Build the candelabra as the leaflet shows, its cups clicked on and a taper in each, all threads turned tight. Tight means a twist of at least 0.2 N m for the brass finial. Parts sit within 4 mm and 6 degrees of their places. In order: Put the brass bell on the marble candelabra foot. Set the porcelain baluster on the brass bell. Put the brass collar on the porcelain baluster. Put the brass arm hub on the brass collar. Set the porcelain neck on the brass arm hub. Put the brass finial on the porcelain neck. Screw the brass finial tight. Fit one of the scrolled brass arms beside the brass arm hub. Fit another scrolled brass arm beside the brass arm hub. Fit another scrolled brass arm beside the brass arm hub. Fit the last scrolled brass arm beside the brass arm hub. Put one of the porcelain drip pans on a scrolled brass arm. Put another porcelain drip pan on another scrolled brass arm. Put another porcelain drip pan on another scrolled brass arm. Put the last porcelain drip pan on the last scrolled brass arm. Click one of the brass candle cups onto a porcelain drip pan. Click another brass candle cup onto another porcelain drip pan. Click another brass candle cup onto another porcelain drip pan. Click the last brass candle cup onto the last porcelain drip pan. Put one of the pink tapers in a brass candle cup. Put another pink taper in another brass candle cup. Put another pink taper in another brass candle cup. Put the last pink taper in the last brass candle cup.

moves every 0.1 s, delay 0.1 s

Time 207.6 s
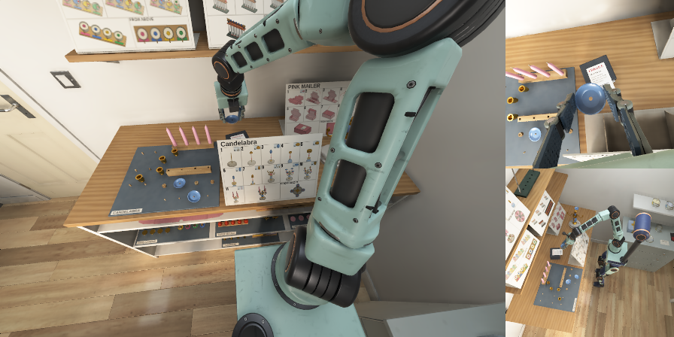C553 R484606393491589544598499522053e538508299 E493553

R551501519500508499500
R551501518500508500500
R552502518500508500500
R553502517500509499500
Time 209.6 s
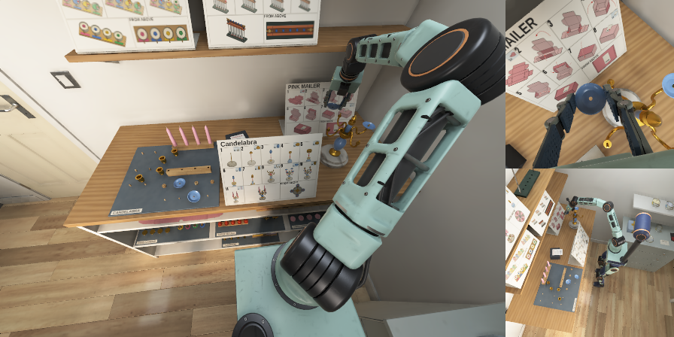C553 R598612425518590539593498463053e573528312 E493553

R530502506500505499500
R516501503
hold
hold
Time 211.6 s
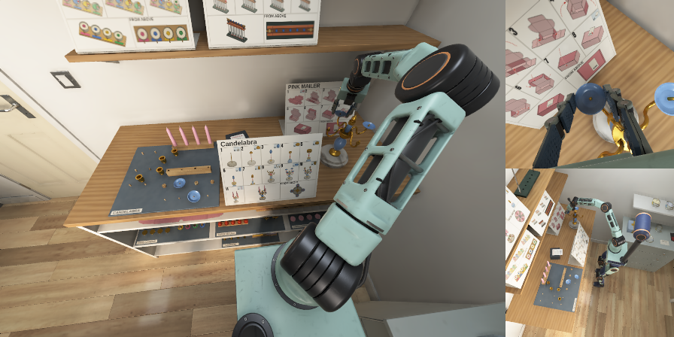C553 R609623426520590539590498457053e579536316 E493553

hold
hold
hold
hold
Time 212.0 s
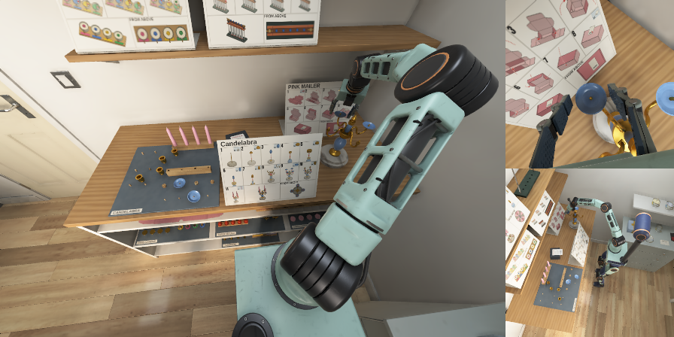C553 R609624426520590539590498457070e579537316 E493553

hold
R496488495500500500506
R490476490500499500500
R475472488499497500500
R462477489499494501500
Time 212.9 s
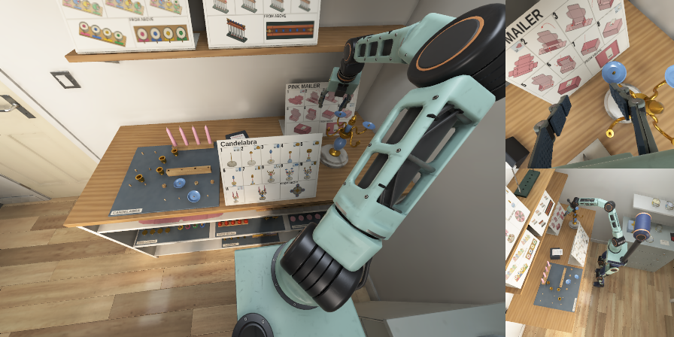C553 R588610420515590540595499467076e571524308 E493553

R449487494499492502500
R448487494498492502500
R448487494498492502500
R449488493498492502500
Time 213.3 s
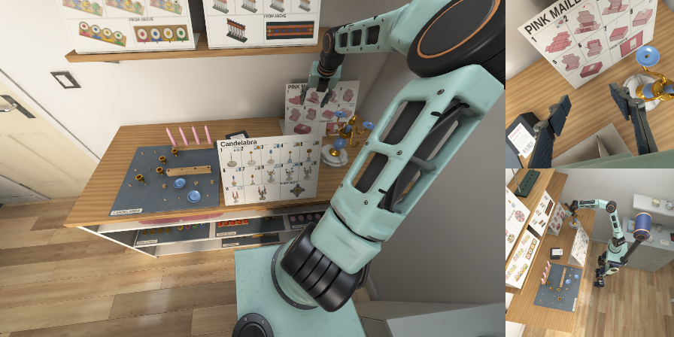C553 R565604418508591540598500479076e564518305 E493553

R448489490498491502500e489493496
R449490490498492501500e489494496
R448490489499492501500e488494497
R447491488498492501500
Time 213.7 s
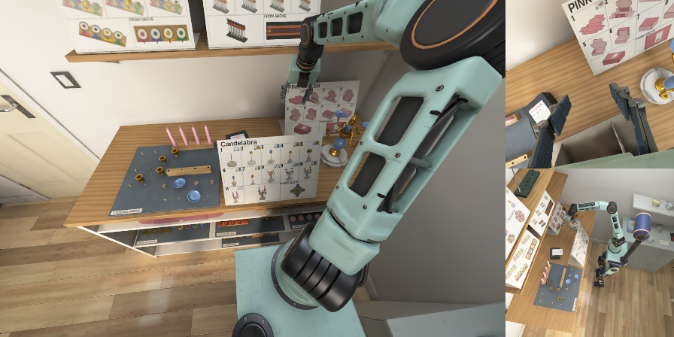C553 R542599414502592538600502491076e558515303 E493553

R449492486498492501500
R450494485498491502500
R449494484498491502500
R449495483499492501500
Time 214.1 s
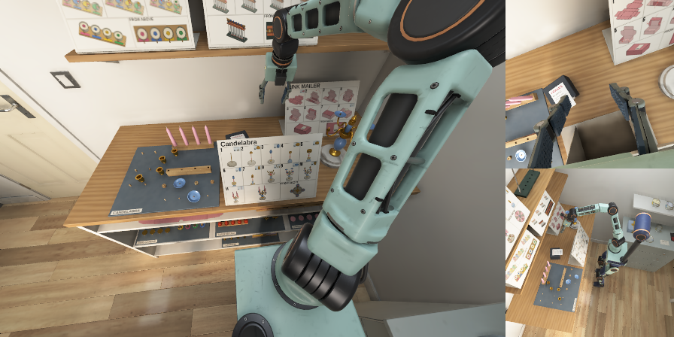C553 R520596408496593536600503504076e552512302 E493553

R449496482499492501500e489498500
R451497480498492501500e491499502
R451499479498492501500e489499503
R451499479498492501500
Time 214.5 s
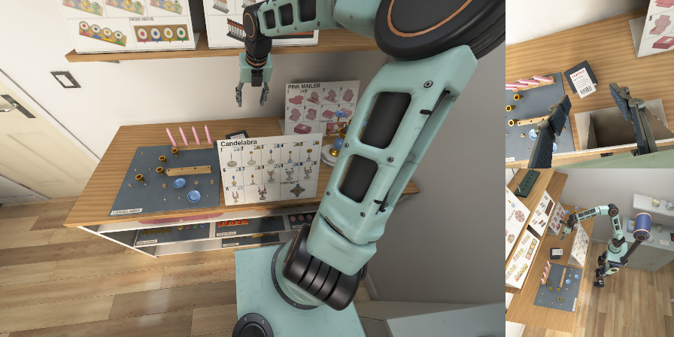C553 R497594400491594533599504516076e546511302 E493553

R451500477498492501500
R452501476498492501500
R453504475498491501500
R454507474498491501500
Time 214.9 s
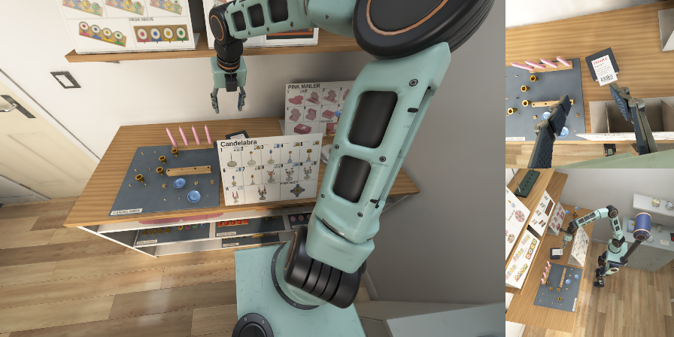C553 R476594390486595529596506527076e540510303 E493553

R455511472498491501500e490504508
R457515471498491501500
R462520471498490501500
R464525469498489501500
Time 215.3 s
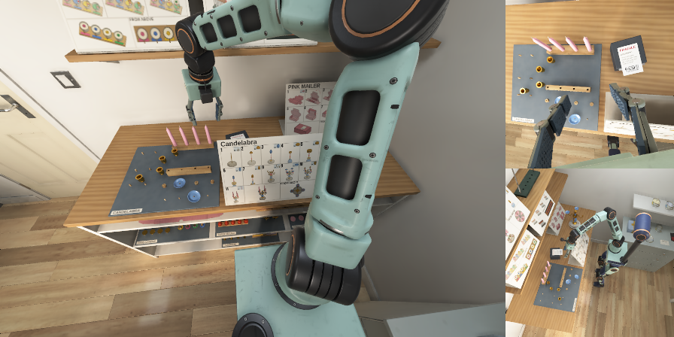C553 R456599378482595525591507540076e535512306 E493553

R469530469498490501500
R474534469497490501500
R480538469497490501500
R485541471498490500500e493510514
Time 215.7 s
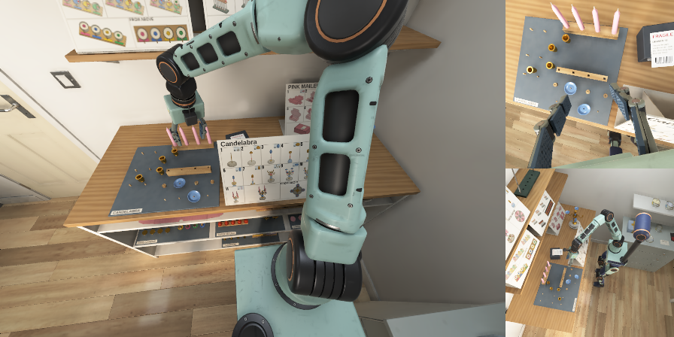C553 R442612365478596518584509554076e529514311 E493553

R490544471498490500500e493512516
R494545473498491500500e492512514
R498546474498492500500e491512513
R501546475498492500500e490512513
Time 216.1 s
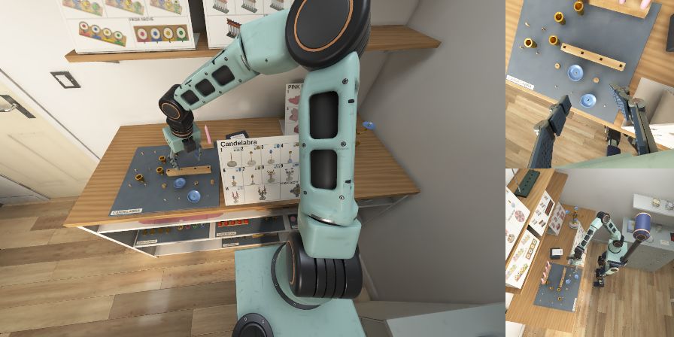C553 R437631352476596512575511565076e525519317 E493553

R502547476498492500500e488513514
R503546477498492500500e485514513
R503538480499494500500e486512510
R502526486499496500500e489509506
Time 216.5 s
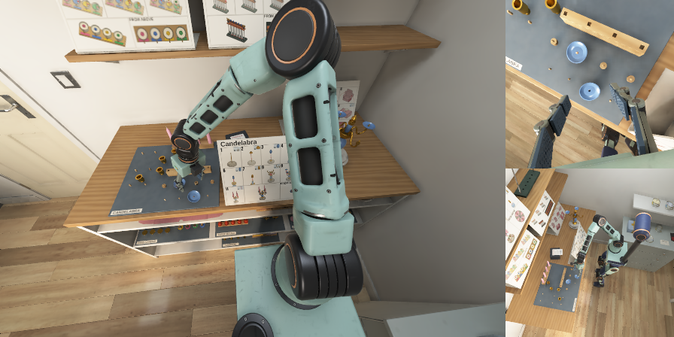C553 R438651341475597506567513573076e519525323 E493553

R501513493e494504503
R500504498500499500500e498501501
hold
hold
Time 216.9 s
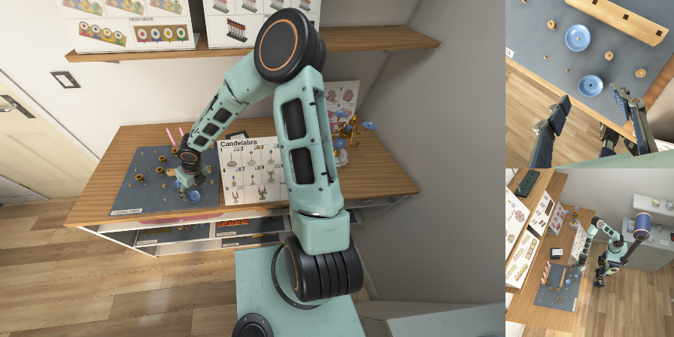C553 R439659338475597504564513576076e516528325 E493553

R499510500
R498520501
R496522501
R497520500
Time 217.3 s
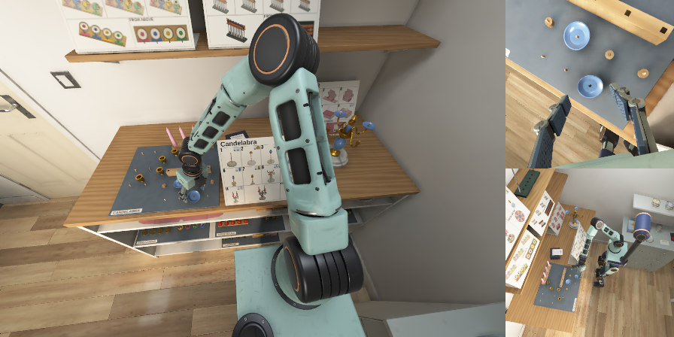C553 R438663338475597504564513576076e513530326 E493553

R498516500
R498514500
R498508500
R500502500501500500500
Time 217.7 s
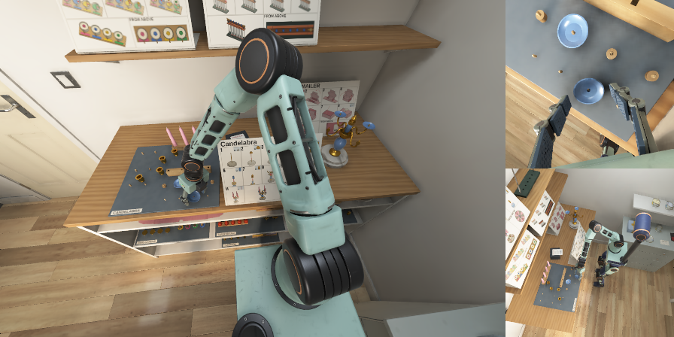C553 R437671338475597504564513576076e508534328 E493553

hold
R500500500500500500468
hold
hold
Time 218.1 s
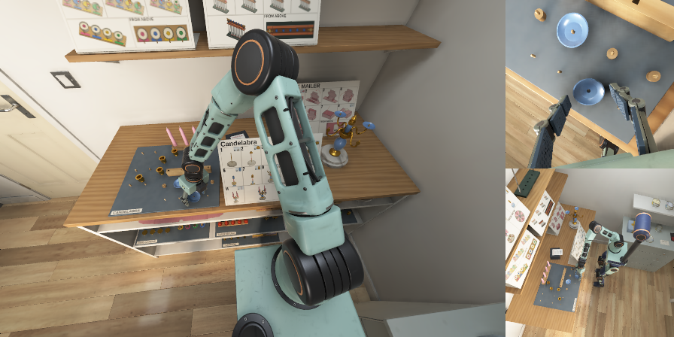C553 R437671338475597505564513576076e507534327 E493553

hold
hold
hold
hold
